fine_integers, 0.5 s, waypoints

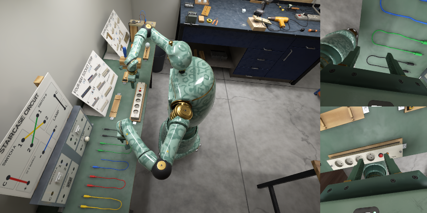R 434 -85 154, 0 0 -100, 0 -100 0, 55. L 394 344 90, 0 0 -100, 100 1 0, 72. Base. Camera 219 722 1085, 0 -56 -83, -99 -8 6
43408,-8538,15360,31412,2,5,5527,39421,34350,9015,-22090,-22326,-55,7176,0,0,0

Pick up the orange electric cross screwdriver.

45765,-22324,20205,31341,3,54,6998,39423,34336,9024,-22079,-22316,-73,7176,17,-17,1
